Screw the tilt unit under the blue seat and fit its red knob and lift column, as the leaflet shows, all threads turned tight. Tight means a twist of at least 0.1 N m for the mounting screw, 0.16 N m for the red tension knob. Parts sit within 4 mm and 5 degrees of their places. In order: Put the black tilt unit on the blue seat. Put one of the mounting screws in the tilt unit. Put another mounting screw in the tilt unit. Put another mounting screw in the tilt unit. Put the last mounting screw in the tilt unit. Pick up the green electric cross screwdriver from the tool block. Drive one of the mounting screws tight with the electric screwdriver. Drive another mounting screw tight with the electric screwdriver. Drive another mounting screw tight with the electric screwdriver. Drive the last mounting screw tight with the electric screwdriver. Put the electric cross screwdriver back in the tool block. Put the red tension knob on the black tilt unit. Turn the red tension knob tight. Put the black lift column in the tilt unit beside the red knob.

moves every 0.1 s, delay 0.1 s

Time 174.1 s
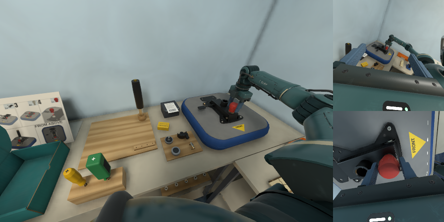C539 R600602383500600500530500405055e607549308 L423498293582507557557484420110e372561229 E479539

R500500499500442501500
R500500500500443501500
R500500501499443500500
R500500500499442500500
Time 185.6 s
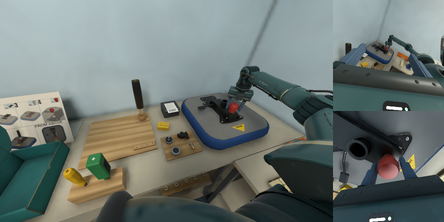C539 R600602383499600500591501459055e607549307 L423498293582507557557484420110e371561229 E479539

R500500500499442501500
R500500500499442501500
R500500500500442501500
R500500500500442501500
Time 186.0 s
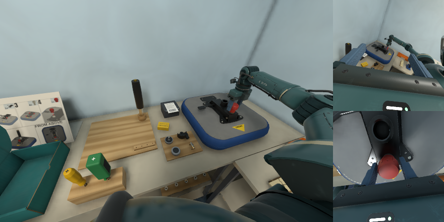C539 R600602383499600500590500544055e607549307 L423498293582507557557484420110e371561229 E479539

R500500500500442501500
R500500500500442500500e501497500
R500500500500442500500
R500500500499442501500
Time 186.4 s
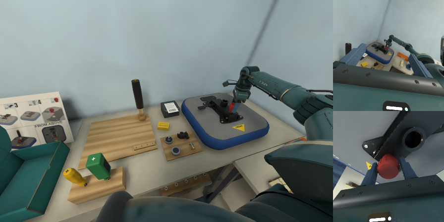C539 R600602383500600501524499597055e607549307 L423498293582507557557484420110e371561229 E479539

R500500500499446501485
R500500501500466500500
hold
R500500500500499500493
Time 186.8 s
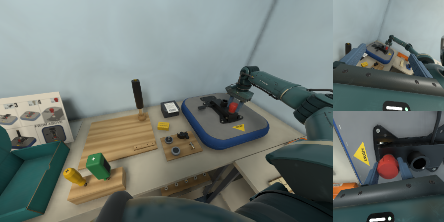C539 R600602383500600500454499589044e607548307 L423498293582507557557484420110e371561229 E479539

hold
hold
hold
R500500500500524500500
R500500500500548500500
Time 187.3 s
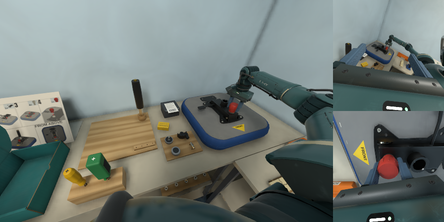C539 R600602383500600500457499590044e607548307 L423498293582507557557484420110e371561229 E479539

R500500500501557499500
R500500500501557499500
R500500500500557499500
R500500500501558499500
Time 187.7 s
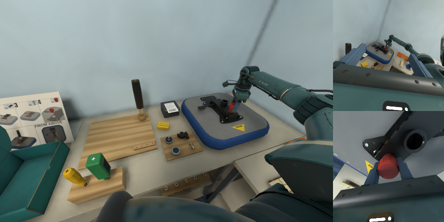C539 R600602383499600500539500592044e607549307 L423498293582507557557484420110e371561229 E479539

R500500500501558499500e501497501
R500500500500557499500
R500500500500557499500
R500500500500558498500
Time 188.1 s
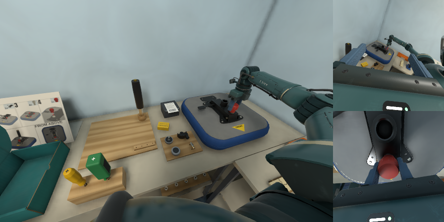C539 R600603383498600500595501530044e607548307 L423498293582507557557484420110e371561229 E479539

R500500500500558498500
R500500500500558498500
R500500500500557498500
R500500500500557498500
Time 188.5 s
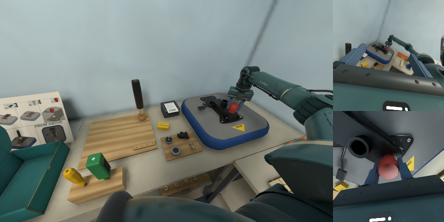C539 R600603383498600501584502446044e607549307 L423498293582507557557484420110e371561229 E479539

R500500500500557498500
R500500500500558498500
R500500500499558499500
R500500500499557499500
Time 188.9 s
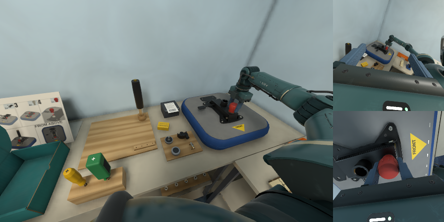C539 R600603383499600501514501401044e608549307 L423498293582507557557484420110e371561229 E479539

R500500500500557499500
R500500500500558499500
R500500500500558499500e500497500
R500500500500554499510
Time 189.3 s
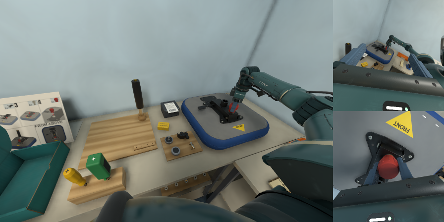C539 R600603383499600501434500425044e607550307 L423498293582507557557484420110e371561229 E479539

R500500500500534499500
R500500500500508500500
R500500500500479500500
R500500500500456500500
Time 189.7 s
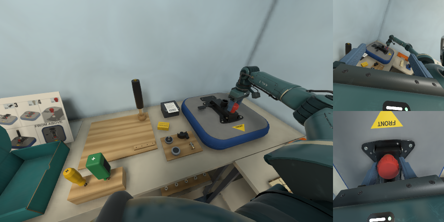C539 R600603383499600501412499452054e607549307 L423498293582507557557484420110e371561229 E479539

R500500500500446500500
R500500500499445500500
R500500500499445500500
R500500500500445501500
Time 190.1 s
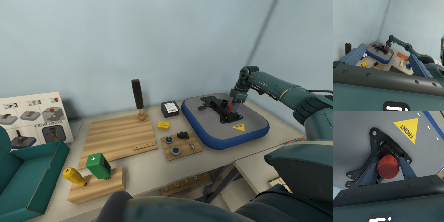C539 R600603383500600500473500404054e607549307 L423498293582507557557484420110e371561229 E479539

R500500500500445501500
R500500500500445500500
R500500501499445500500
R501500500499445501500
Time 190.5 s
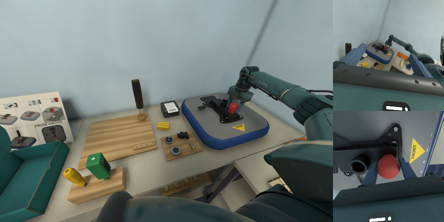C539 R600603383500600501552501415054e607549307 L423498293582507557557484420110e371561229 E479539

R500500500500445501500
R500500500500449501486
R500500500500468500500
R500500500500489500500
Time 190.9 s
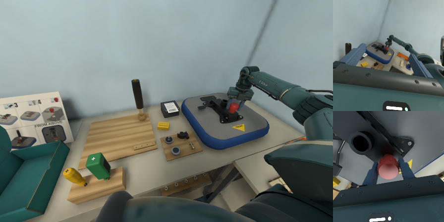C539 R600603383499600500597501475046e607549307 L423498293582507557557484420110e371561229 E479539

hold
hold
R500500500500523500500
R500500500500546499490
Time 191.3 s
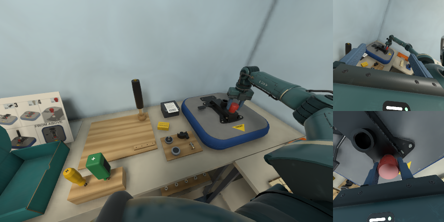C539 R600603383499600500597501475045e607549307 L423498293582507557557484420110e371561229 E479539

R500500500500555499500
R500500500500555499500e500497500
R500500500500555499500
R500500500500556498500
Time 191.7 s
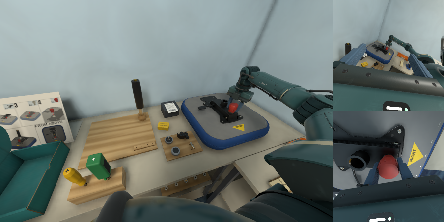C539 R600603383498600500548501412045e607549307 L423498293582507557557484420110e371561229 E479539

R500500500500555498500
R500500500500555499500
R500500500500555499500
R500500500500555499500
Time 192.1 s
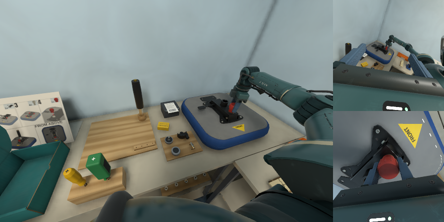C539 R600603383499600501467500406045e607549307 L423498293582507557557484420110e371561229 E479539

R500500500500556499500
R500500501500552499510
R500500501500532499500
R500500500500508499500
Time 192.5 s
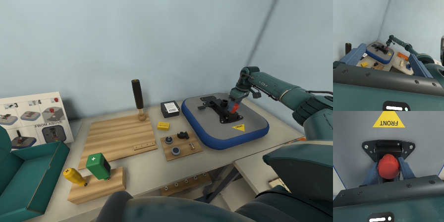C539 R600603383499600501411499455054e607550307 L423498293582507557557484420110e371561229 E479539

R500500499500478500500
R500500499499454500500
R500500500499445500500
R500500501500443501500
